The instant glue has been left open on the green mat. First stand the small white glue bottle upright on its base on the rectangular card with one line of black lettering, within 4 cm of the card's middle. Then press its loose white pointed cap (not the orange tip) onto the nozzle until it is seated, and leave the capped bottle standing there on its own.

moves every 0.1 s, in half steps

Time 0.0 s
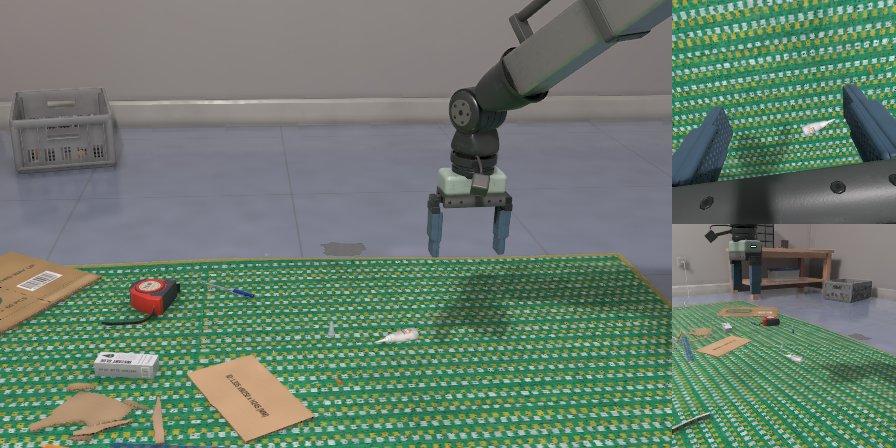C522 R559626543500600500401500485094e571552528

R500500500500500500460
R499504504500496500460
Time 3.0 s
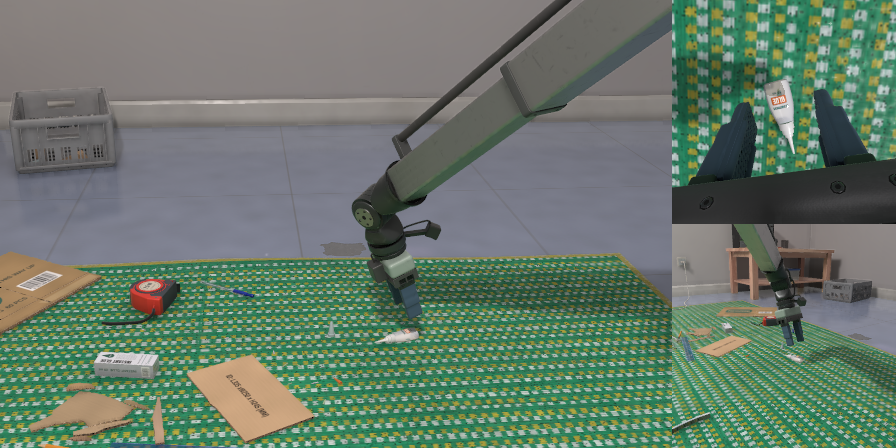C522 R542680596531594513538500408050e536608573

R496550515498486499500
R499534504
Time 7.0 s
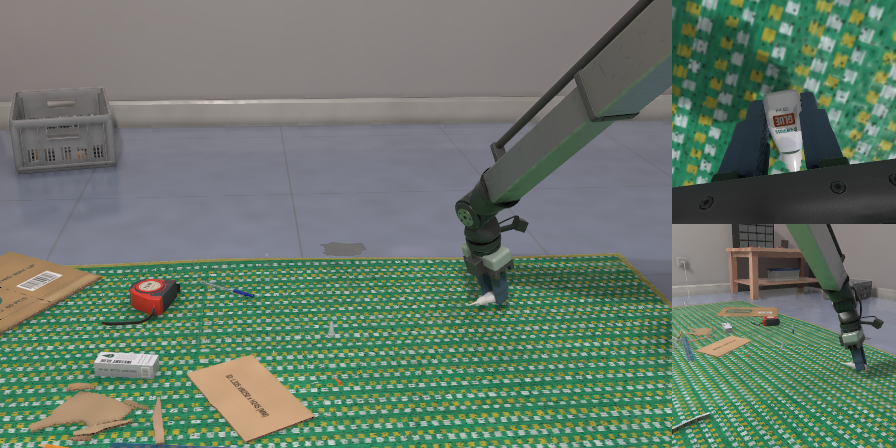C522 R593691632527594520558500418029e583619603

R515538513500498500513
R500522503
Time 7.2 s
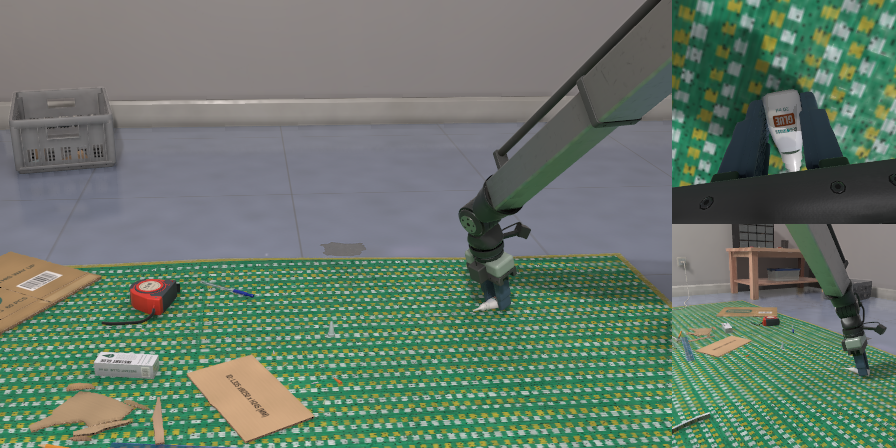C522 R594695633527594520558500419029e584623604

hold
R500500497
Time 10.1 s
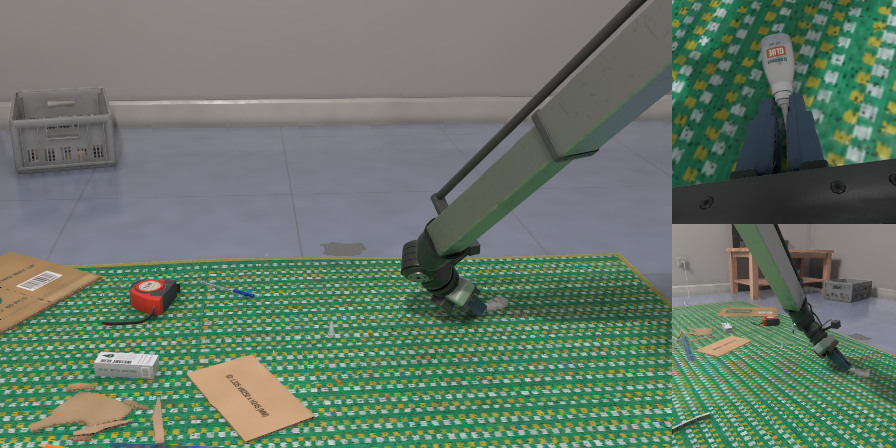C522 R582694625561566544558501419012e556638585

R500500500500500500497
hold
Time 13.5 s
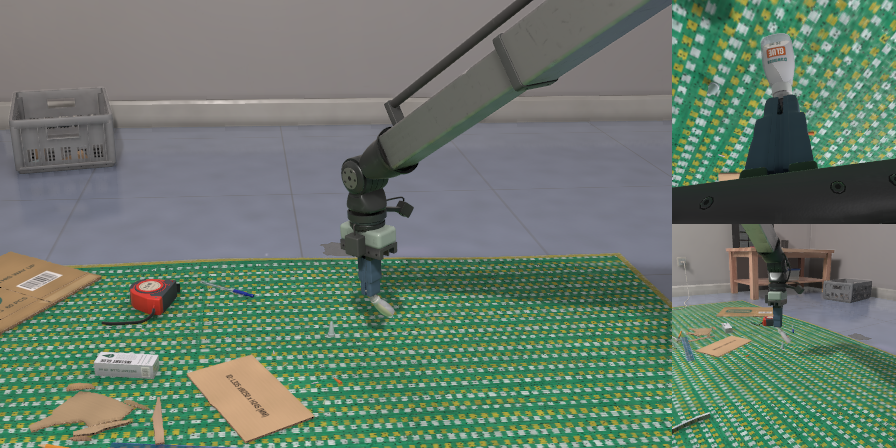C522 R521666584505600494574492433002e531593572

R409498434471492525500
R408498435471492528500
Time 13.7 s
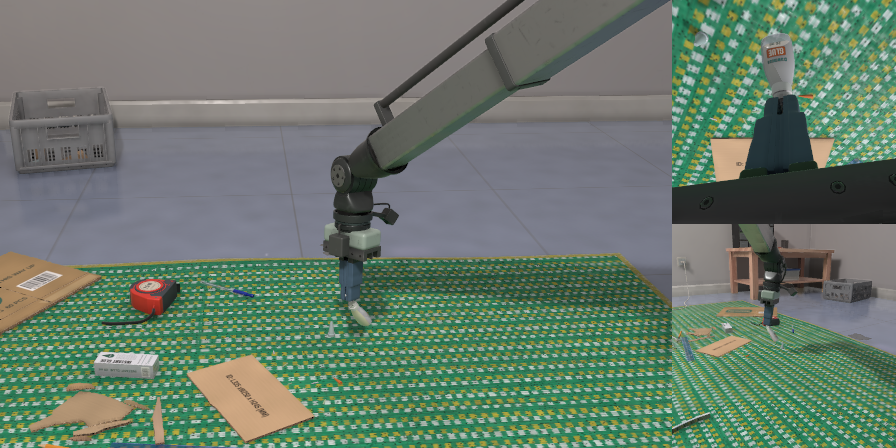C522 R512665577497599484576492436002e527594571

R409498437471494528500
R408496435470494527500
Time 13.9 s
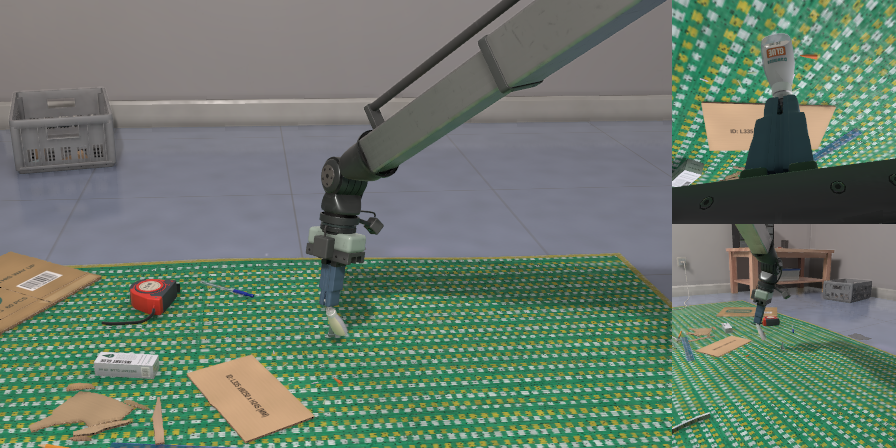C522 R502665570487596474578494438002e523595571

R408498435471492525500
R408500435472492526500
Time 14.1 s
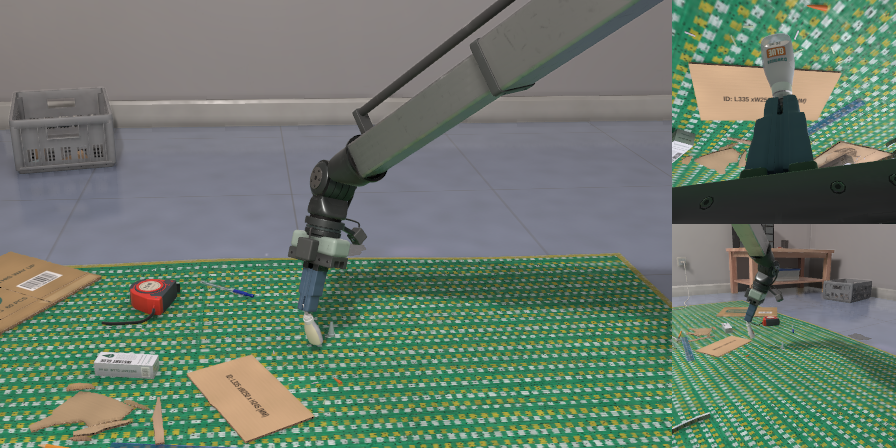C522 R495665566481592467580494440002e518597570

R409504437472494526500
R413508439472494526500
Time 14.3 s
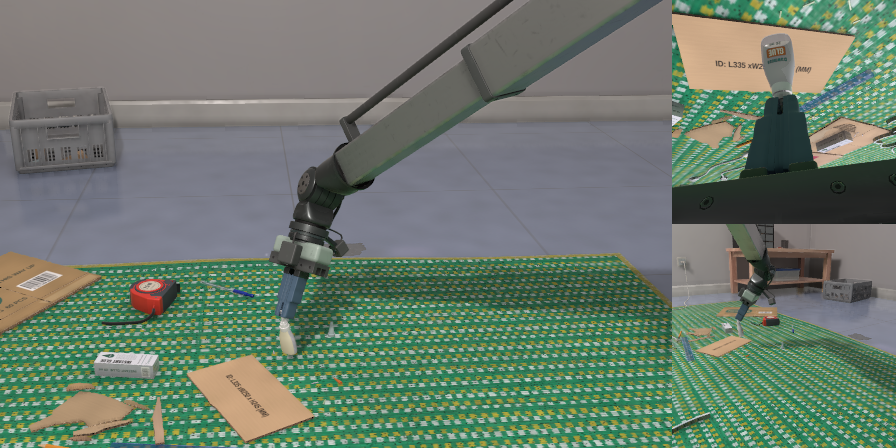C522 R483665557472585455582497443002e513601569

R426528448476494522500
R447546460481496516500
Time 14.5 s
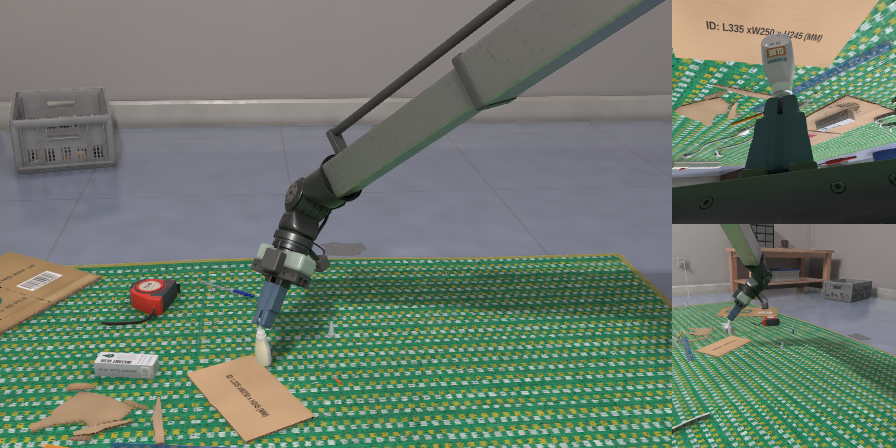C522 R476666553468580449584499445002e508606568

R471554478489498509500
R488544492
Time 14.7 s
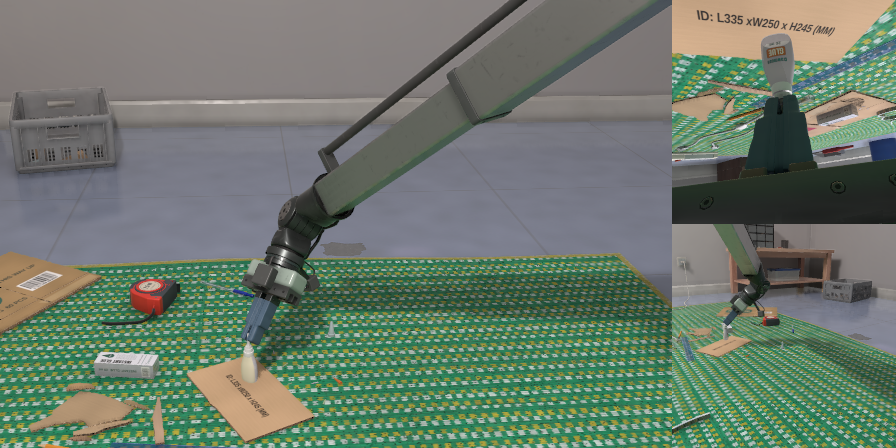C522 R471673549464574444584500446002e506614568

R498526499
hold
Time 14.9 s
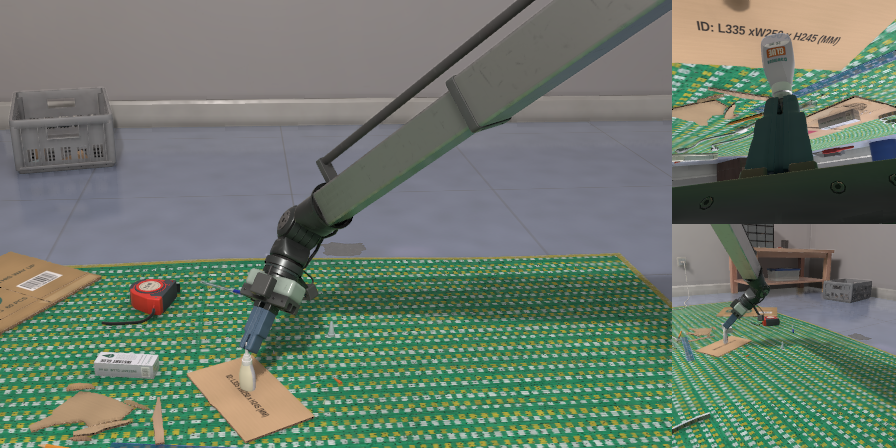C522 R471676549464574443584500446002e506617568

hold
hold
R500502500
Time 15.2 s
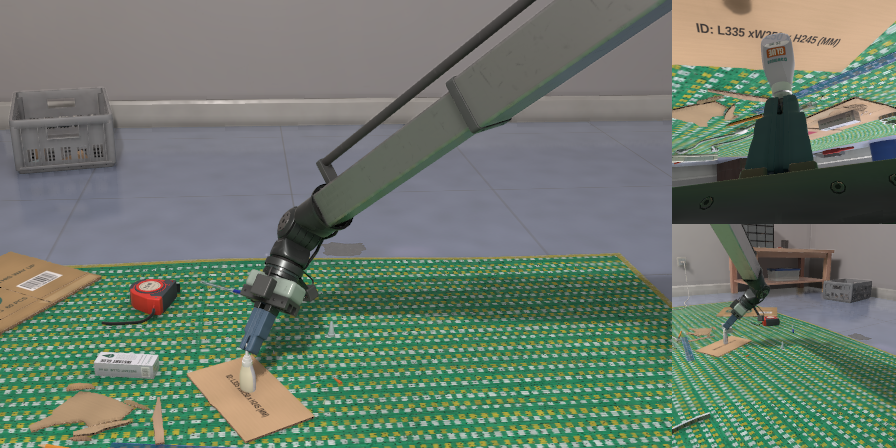C522 R471676549464574444584500446002e506617568

R500504500
R501508498
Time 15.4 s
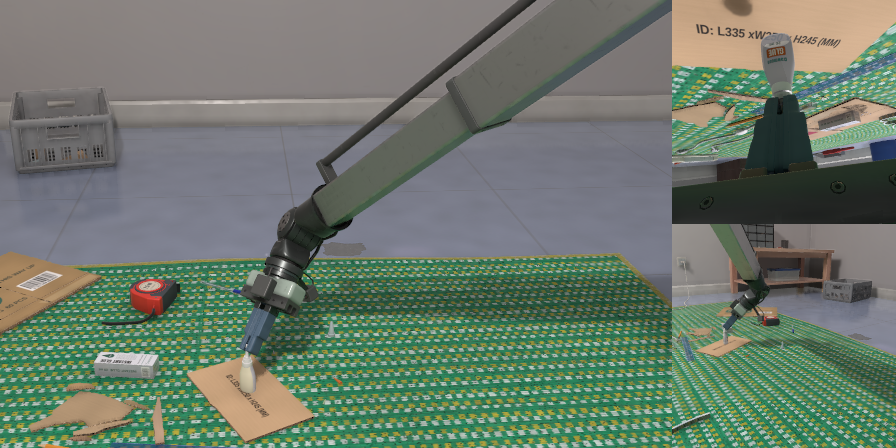C522 R471676549464574444584500446002e506617568

R501508498
R500506500
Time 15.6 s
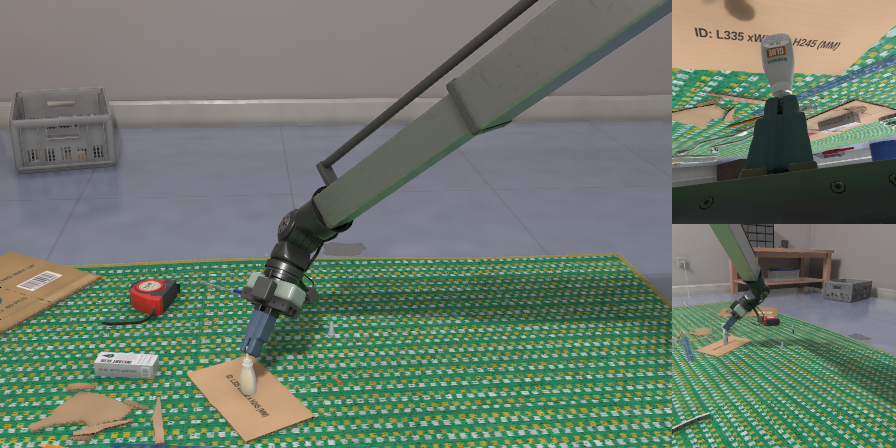C522 R471677548464574444584500446002e506618568

R500504500
R500504500
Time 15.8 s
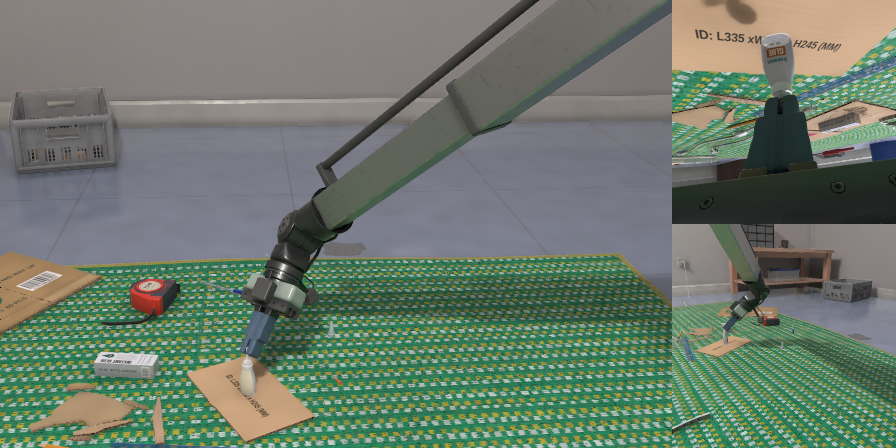C522 R471678549464574444584500446002e506619568

hold
R500500500
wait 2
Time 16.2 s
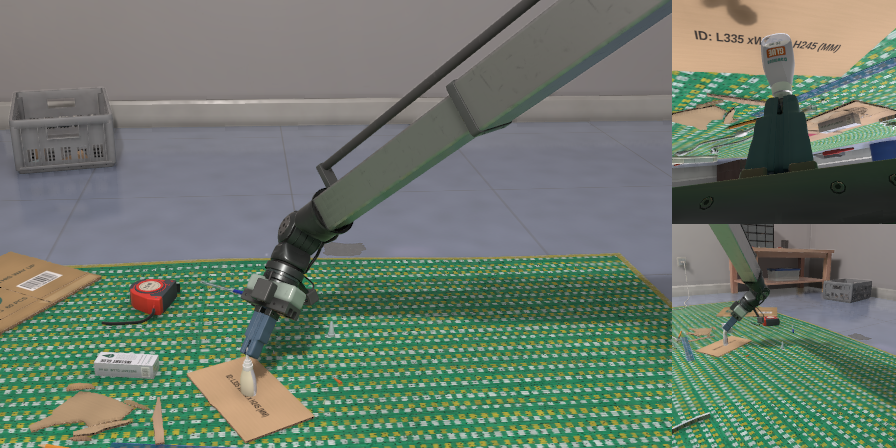C522 R471678548464574444584500446002e506619568

hold
hold
hold
R500500500500500500522
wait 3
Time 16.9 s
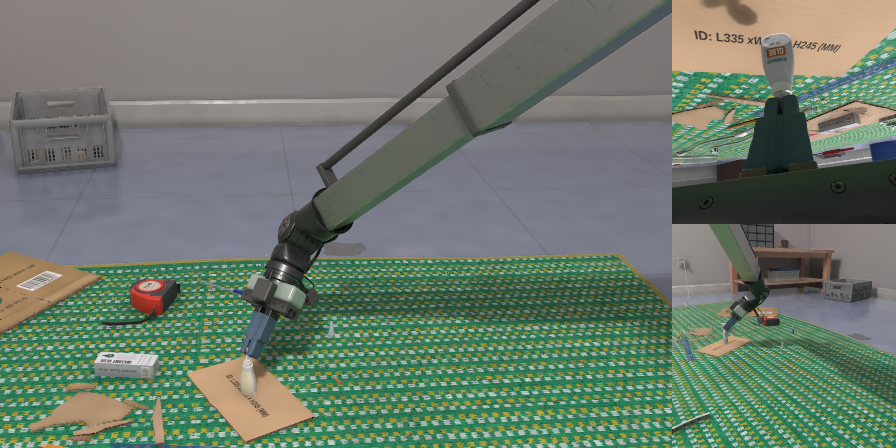C522 R471678548464574444584500446006e506619568

hold
hold
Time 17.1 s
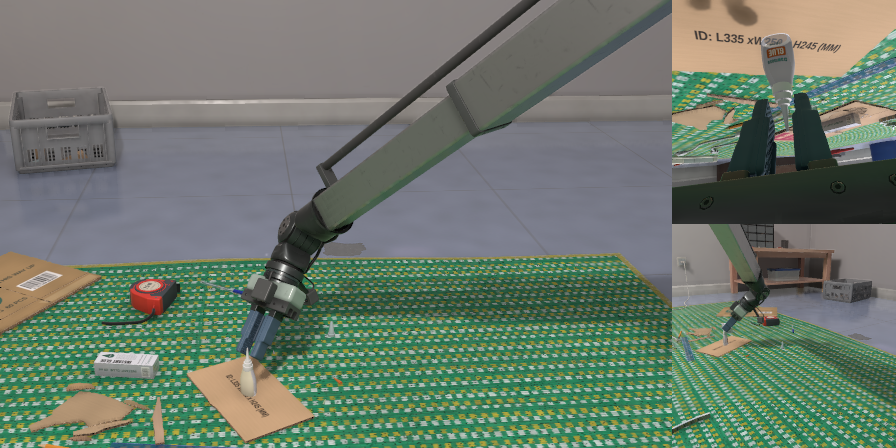C522 R471678548464574444584500446019e506619568

hold
hold
R507488511
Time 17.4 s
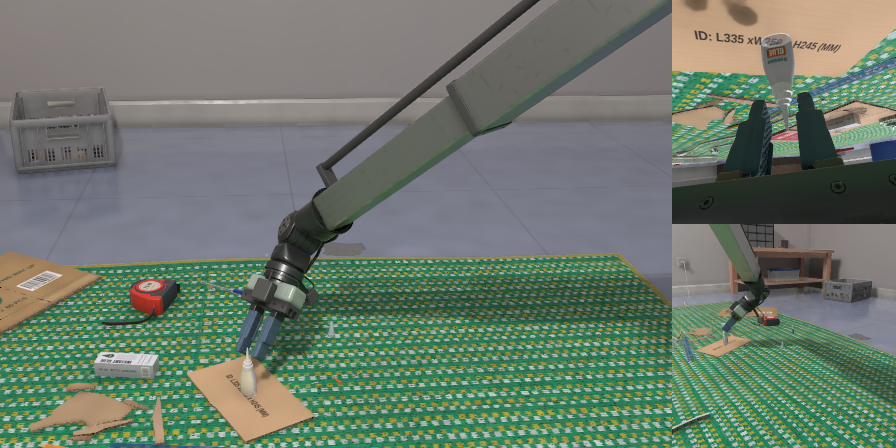C522 R471678548464574444584500446024e506619568

R513476524500502500500
R531472544500510500500
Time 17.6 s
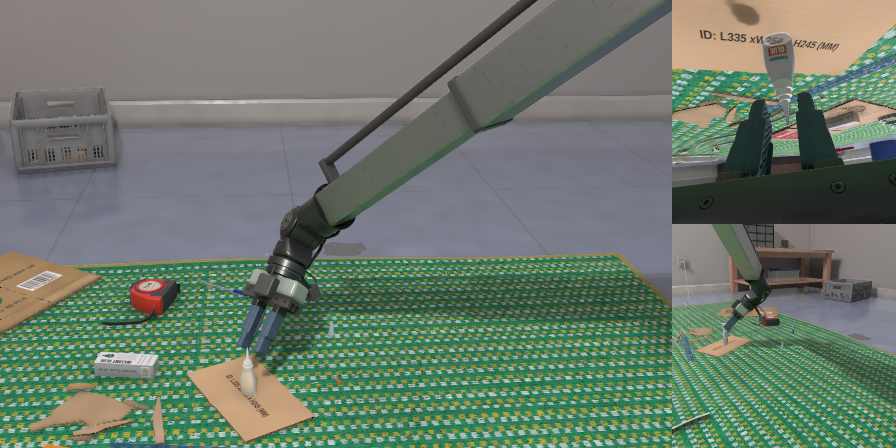C522 R472675551464574444584500446024e507617570

R545478561498520499500
R553492568500528500500
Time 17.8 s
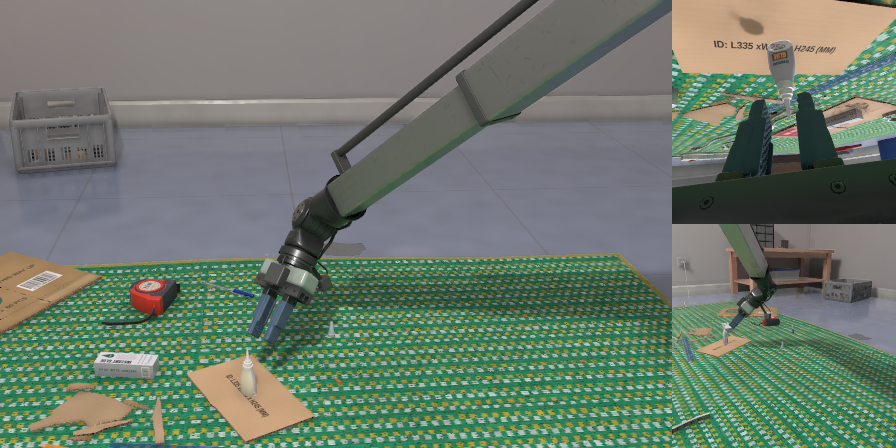C522 R477673557460574446580500441024e513614574

R554504572500534500500
R554512569500536500500
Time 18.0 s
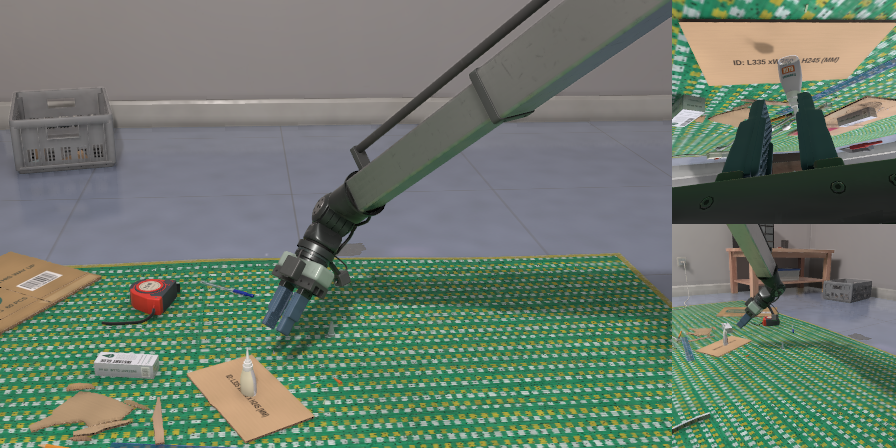C522 R483673564454574451573500432024e521614578

R557514572500538500500
R554514569500536500500
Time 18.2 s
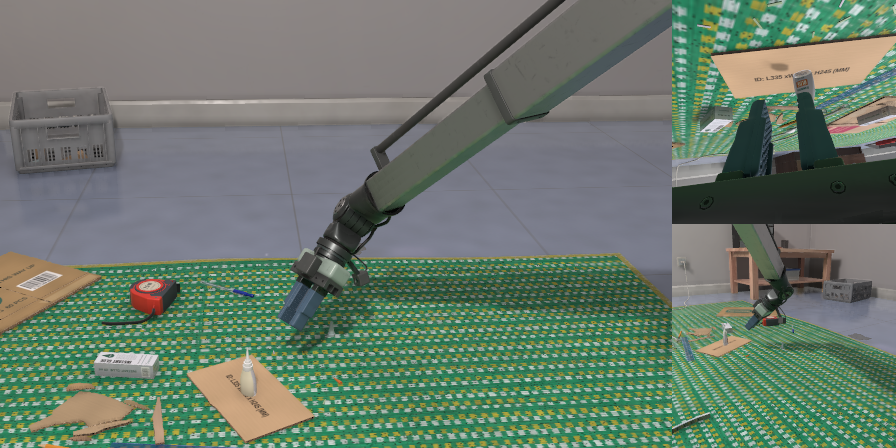C522 R488674571448574458563500422024e530616581

R557512572500536500500
R556512571500536500500
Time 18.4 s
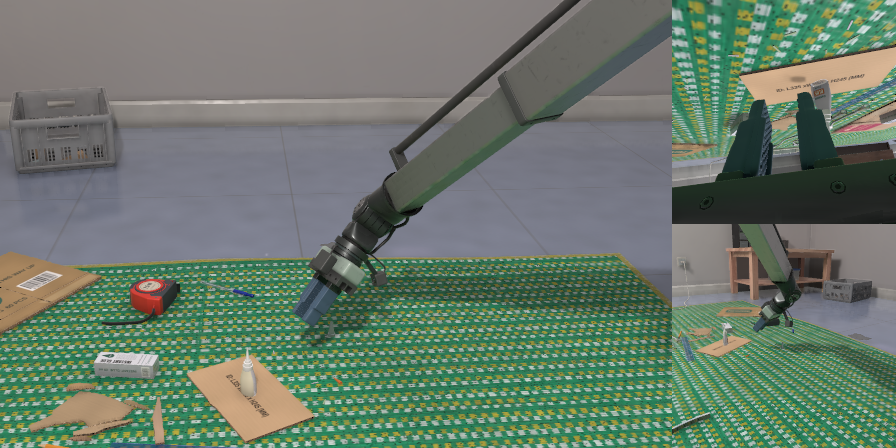C522 R494676579443574464552500415024e538617584

R557514572500538500500
R554514569500536500500
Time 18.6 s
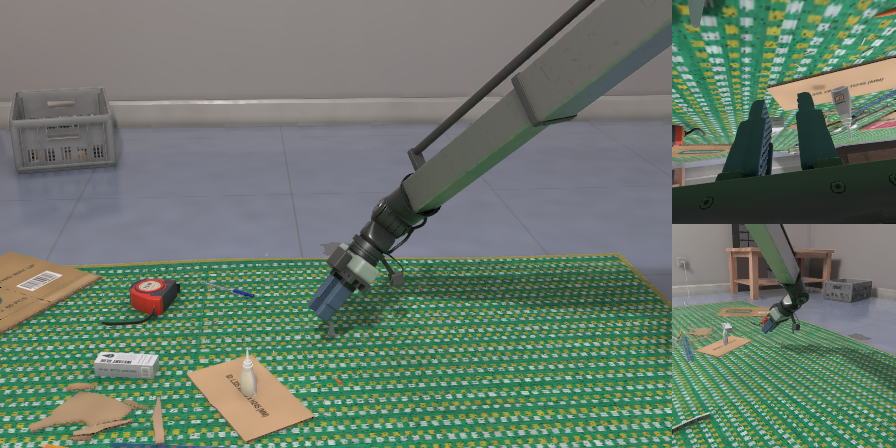C522 R500677587438574473540500408024e546618587

R554514569501536498500
R550524565501534498500
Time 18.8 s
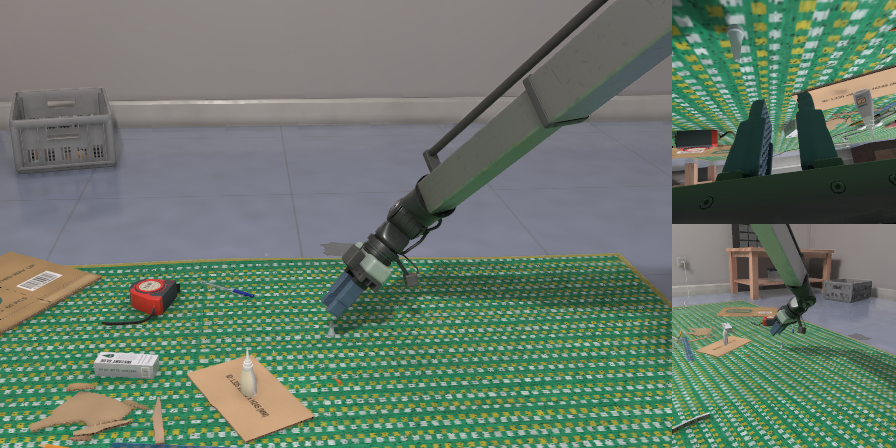C522 R506679594436574481528499404024e553619589

R536536557500530500500
R513540534500518500500
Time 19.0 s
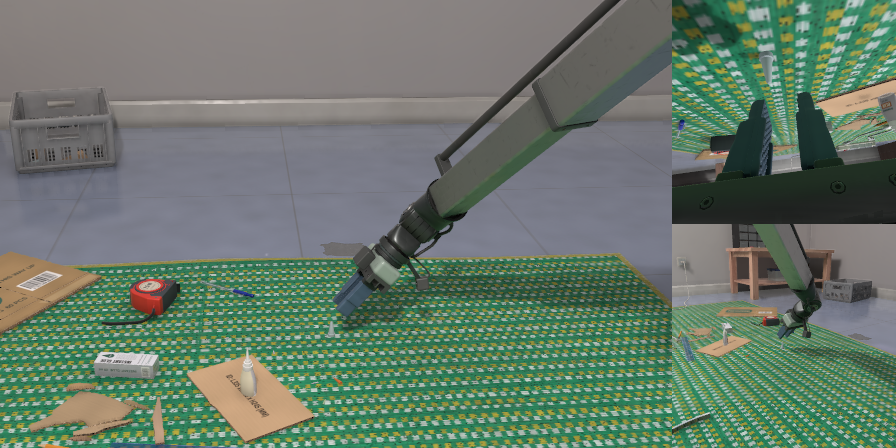C522 R510681598434574486520499402024e557622591

R497536513
R492524501
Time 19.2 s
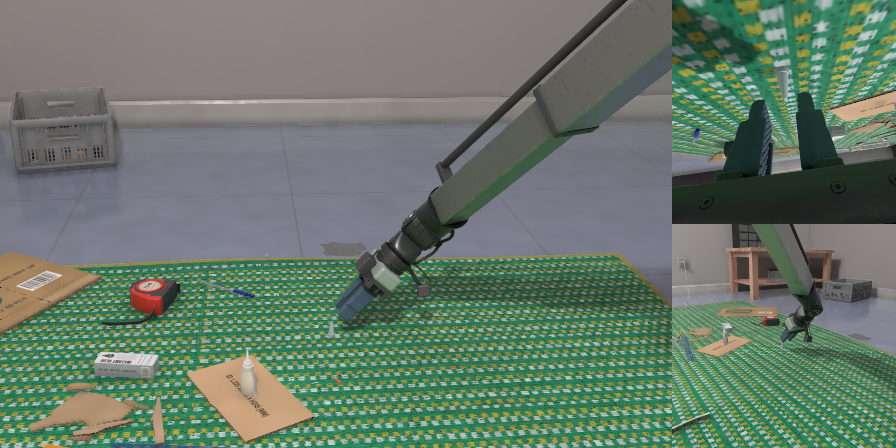C522 R510686602434574490514499401024e557626591

hold
hold
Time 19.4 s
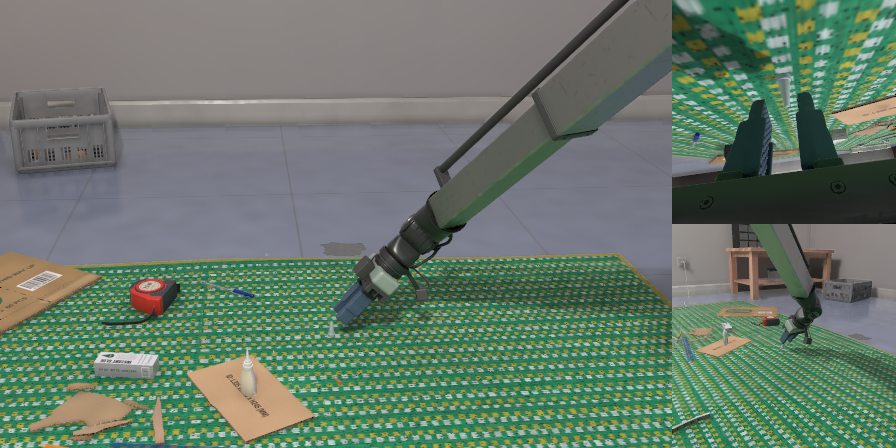C522 R510687602434574490514500401024e557627592

R501498498
hold
hold
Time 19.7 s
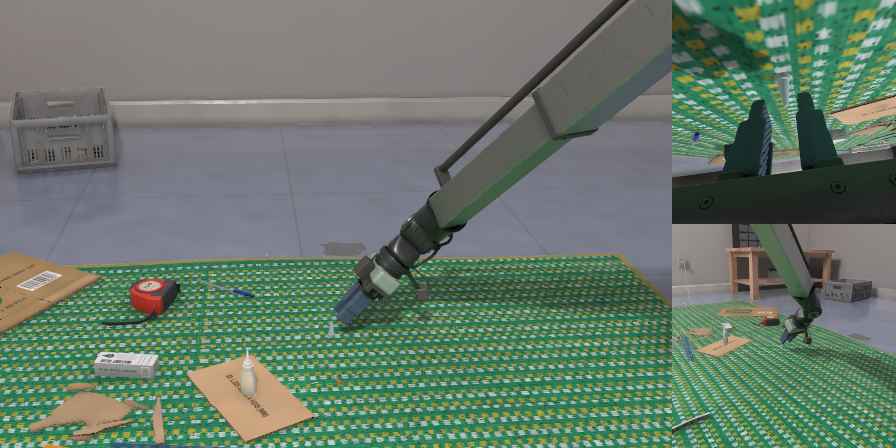C522 R510687601434574490514500401024e557627591

R491510498500502500500
R484518497
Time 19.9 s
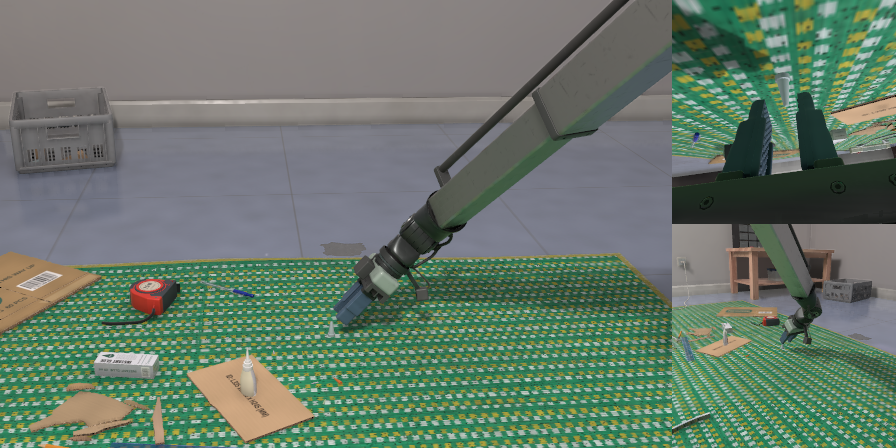C522 R510687601434574490514500401024e557628591

R480524496
R481520497
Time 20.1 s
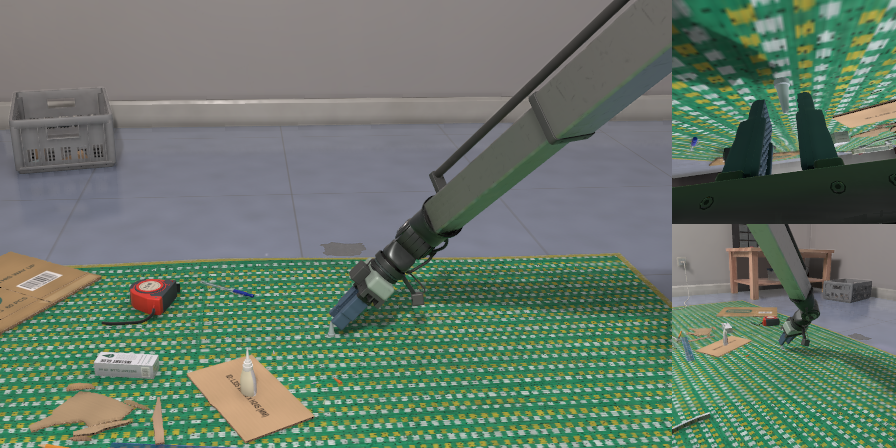C522 R507690601434574491513500401024e555630591

R488512498
R497504500
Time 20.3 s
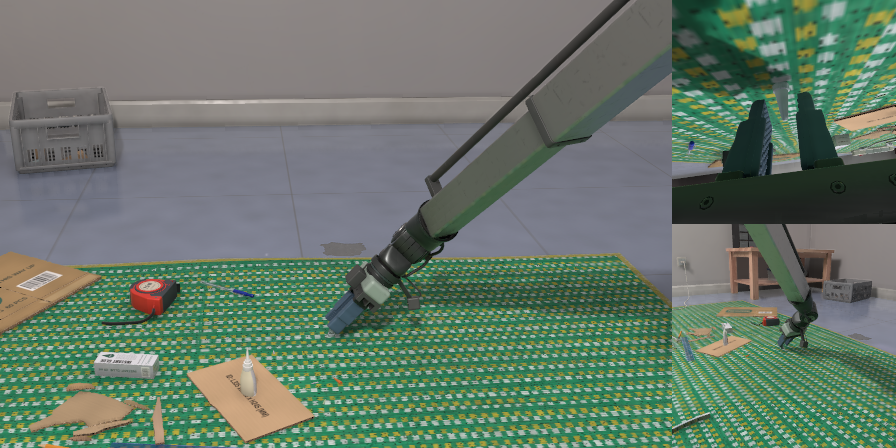C522 R506692601434574491513500401024e553632591

hold
R502500501500500500492
R500500500
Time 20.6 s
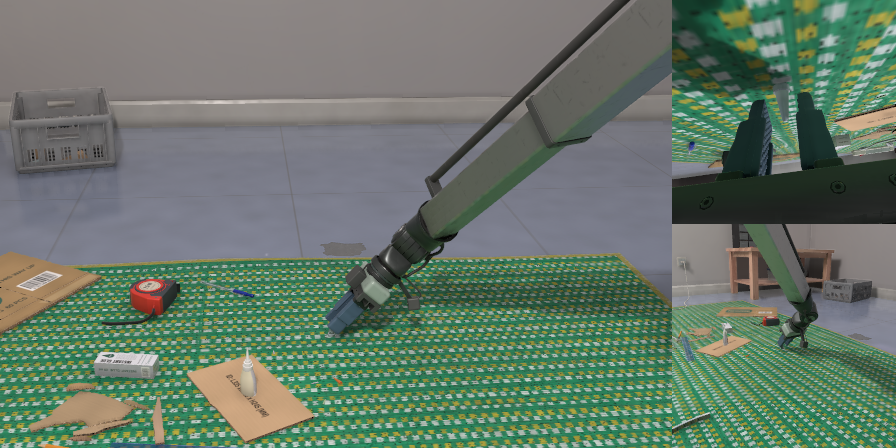C522 R506692601434574491513500401024e553632591

hold
hold
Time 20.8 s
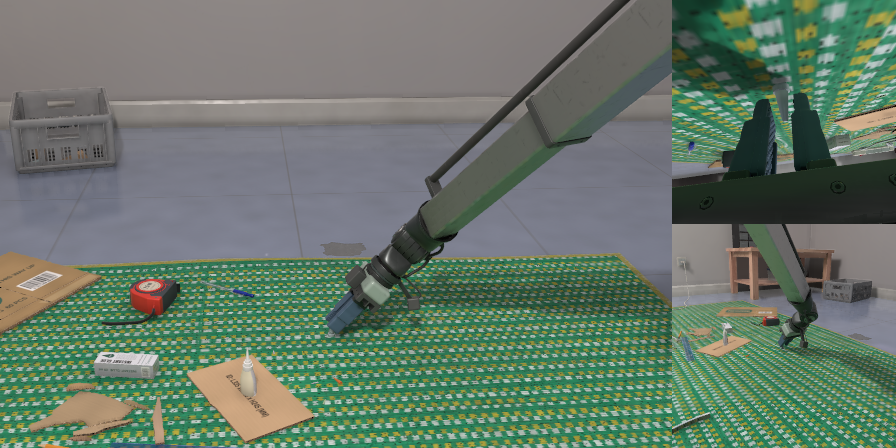C522 R506692601434574491513500401016e553632591

R500500500500500500492
hold
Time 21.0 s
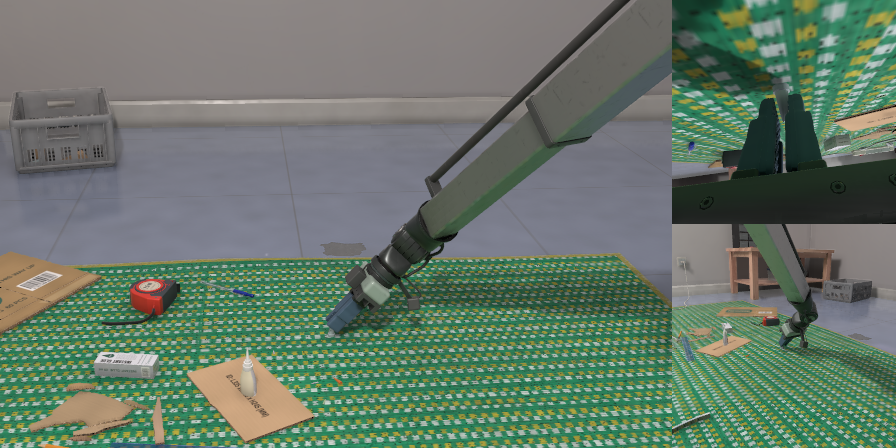C522 R506692601434574491513500401010e553632591

R500500500500500500496
hold
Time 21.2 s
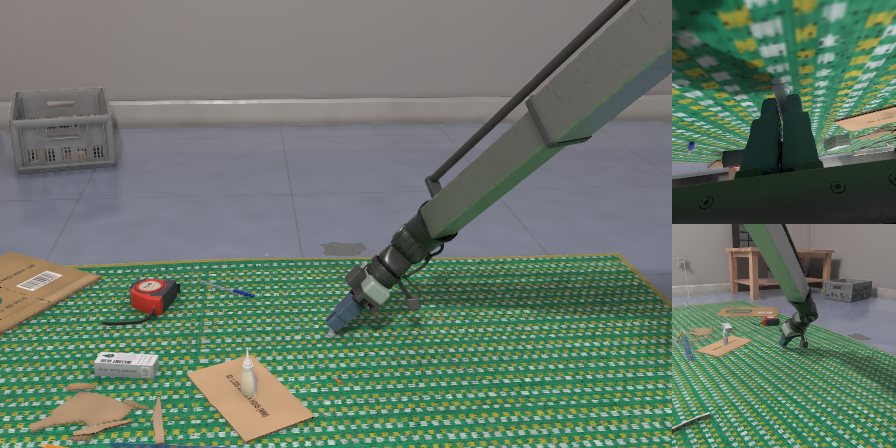C522 R506692601434574491513500401007e553632591

R500500500500500500497
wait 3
R500482500
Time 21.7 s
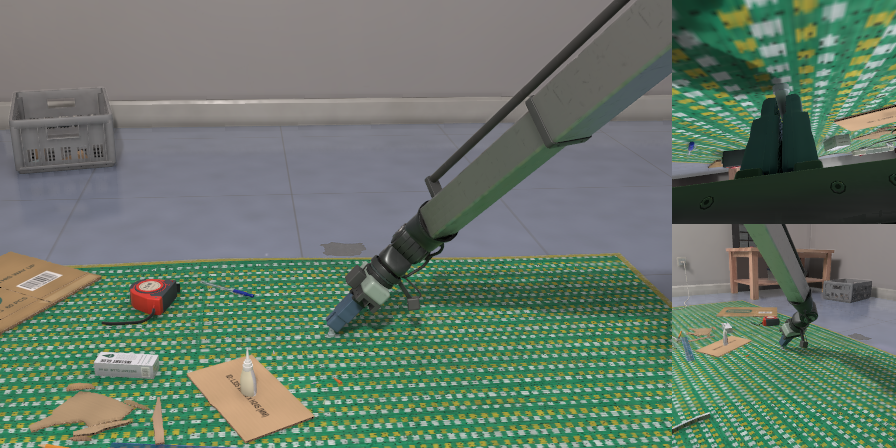C522 R506692601434574491513500401007e553632591

R498462499
R489436485500494500500
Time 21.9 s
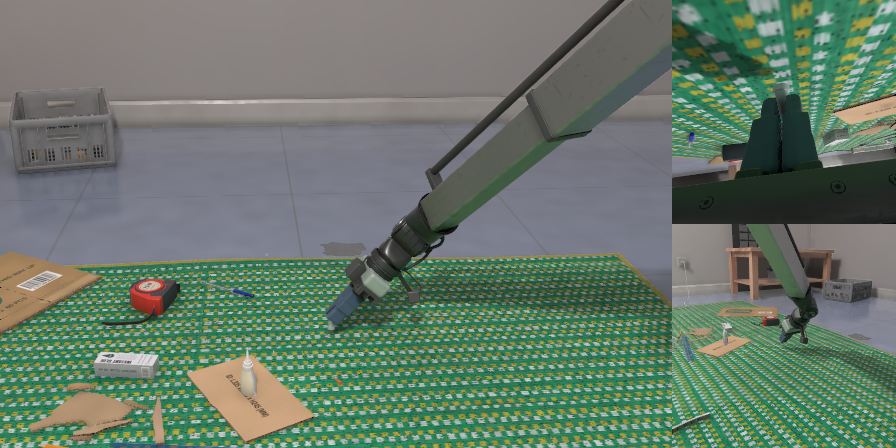C522 R505686600434574490514500401007e553628590

R480426468500486500500
R466428448500476500500
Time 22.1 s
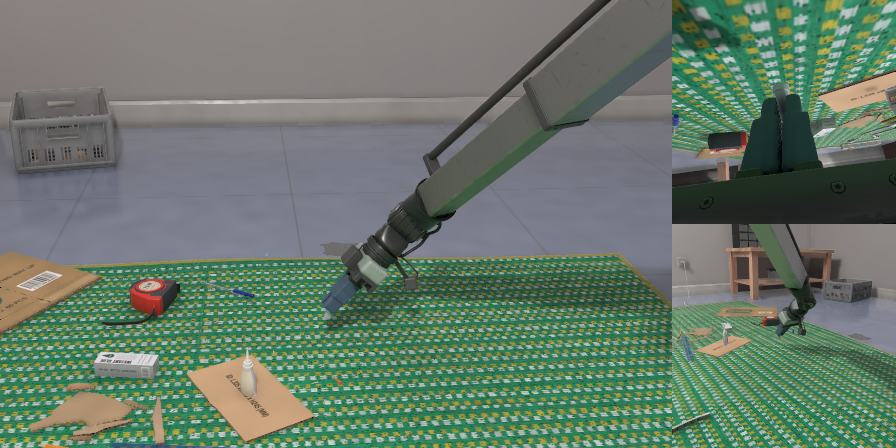C522 R503678596434574487520500402007e551621589

R455440433500468500500
R448454425500464500500
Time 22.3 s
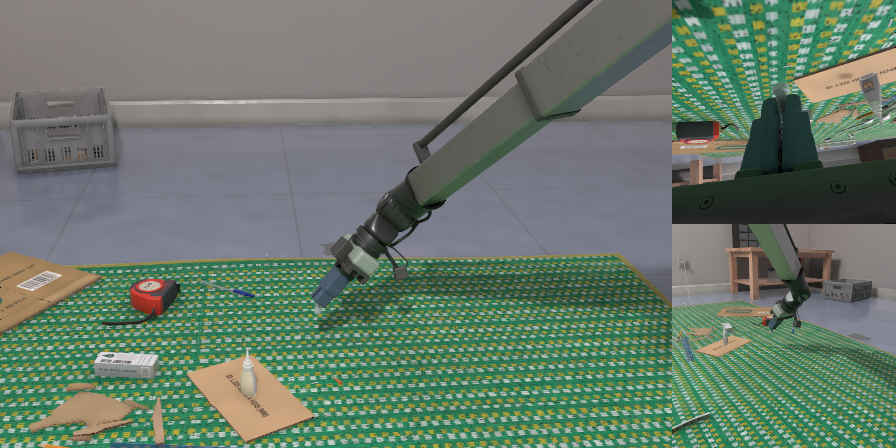C522 R498672589437574479532500405007e546614586

R448462422500462500500
R448470425500464500500
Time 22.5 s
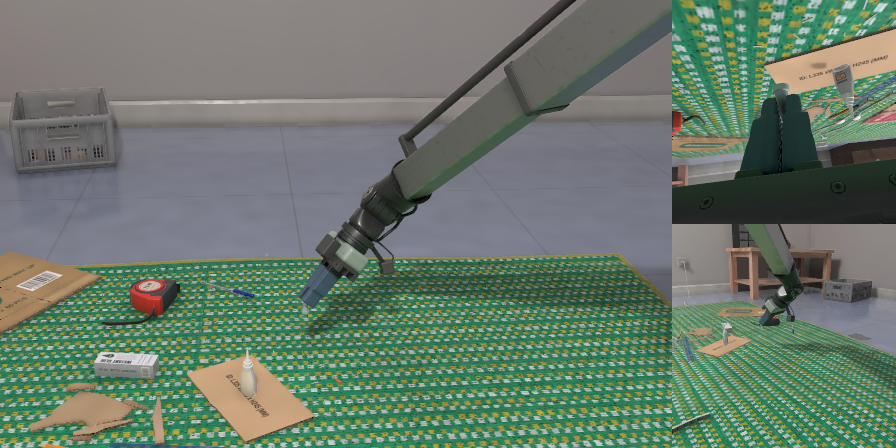C522 R494670583439575472541500409007e540611583

R450472423499464502500
R450478423499464502500
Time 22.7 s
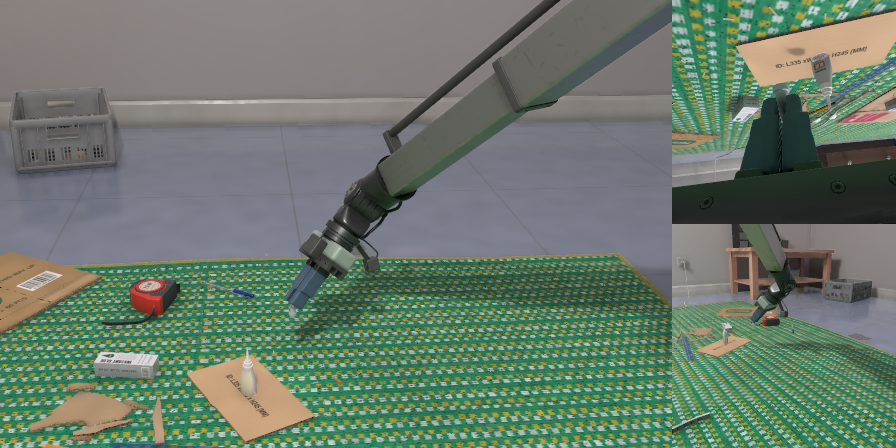C522 R487666573444574463556500417007e533608580

R450482423500462500500
R450488423500464500500
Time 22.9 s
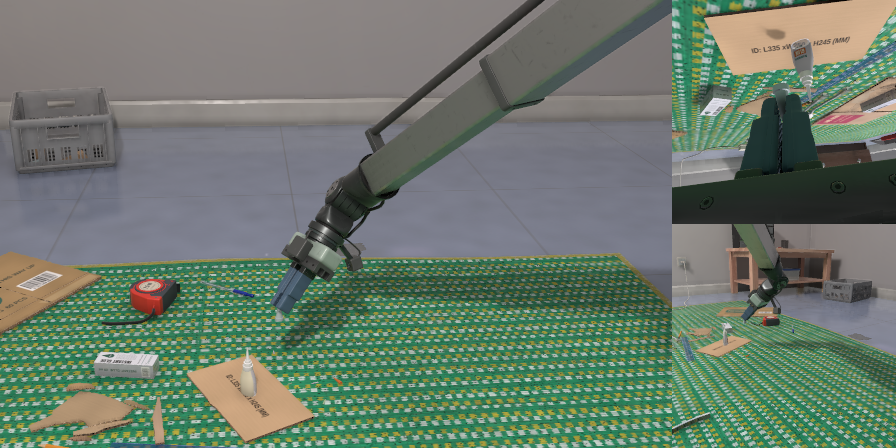C522 R482664565450574456566500425007e525606576

R451490425498464499500
R453496429497466500500
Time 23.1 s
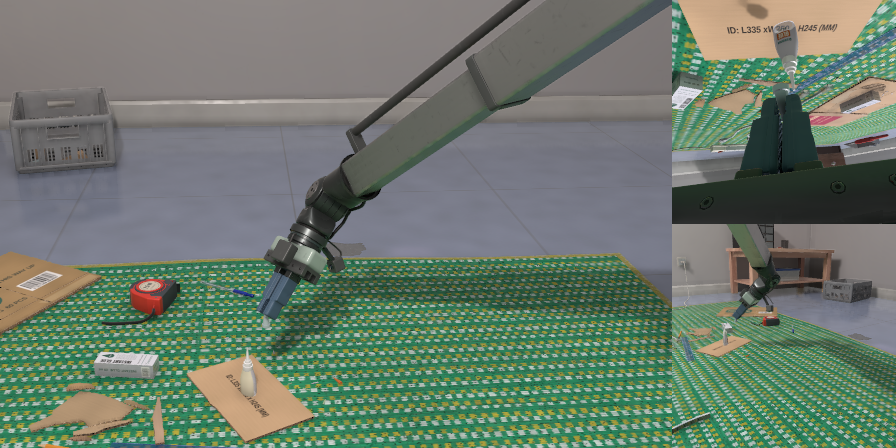C522 R476663557457574449575499434007e517605573

R456502434499468502500
R469514453500476500500
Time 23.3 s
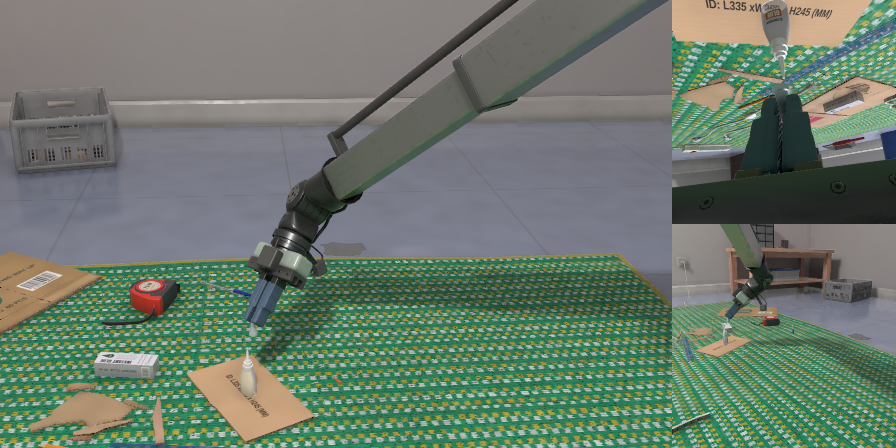C522 R473664552461574445581500441007e510606569

R482520472500486500500
R492516488
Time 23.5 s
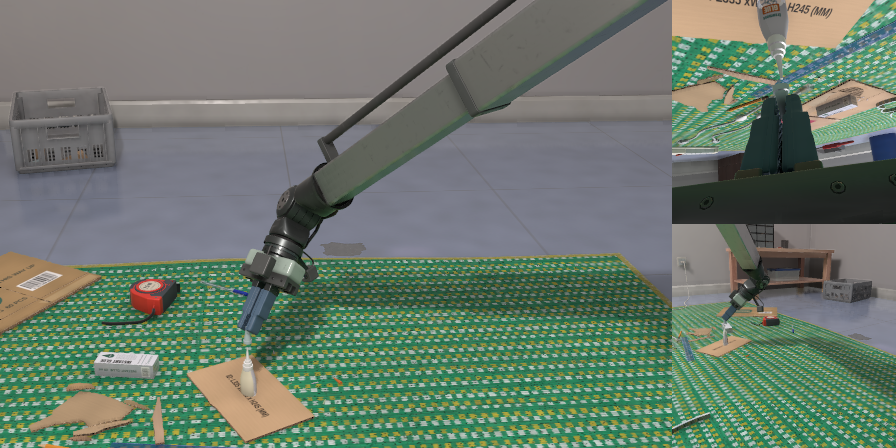C522 R471666548464574443584499446007e506608567

hold
R500500500500500500500
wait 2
